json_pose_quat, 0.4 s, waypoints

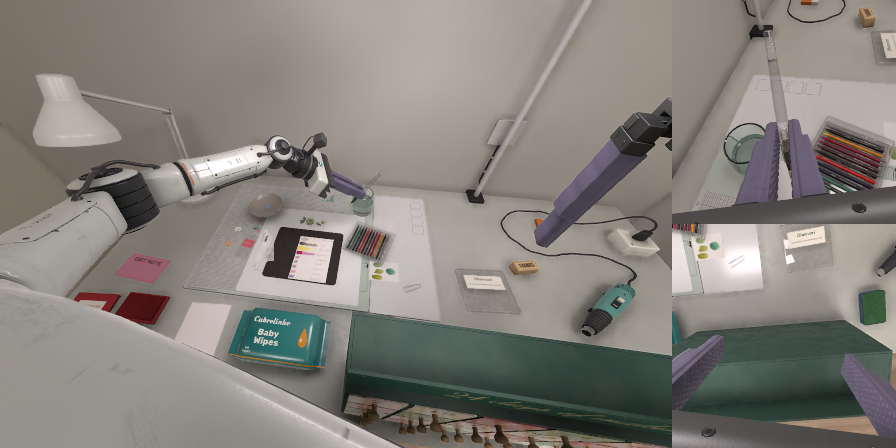R 390 -201 399, 0 0 -100, 0 -100 0, 128. L 664 155 145, 43 -68 -60, -85 -53 -1, 11. Base. Head 21 49. Camera 143 28 612, 62 24 -75, 36 -93 0
{"right": {"position": [0.390, -0.201, 0.399], "rotation": [0.001, 1.000, -0.001, -0.001], "gripper": 0.128}, "left": {"position": [0.664, 0.155, 0.145], "rotation": [0.213, 0.779, -0.437, 0.396], "gripper": 0.011}, "base": [0.000, 0.000, 0.000], "head": [0.365, 0.850]}

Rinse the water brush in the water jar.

{"right": {"rotation": [0.000, 1.000, -0.001, -0.001]}, "left": {"position": [0.737, 0.139, 0.155], "rotation": [0.206, 0.788, -0.369, 0.449], "gripper": 0.009}, "head": [0.364, 0.850]}
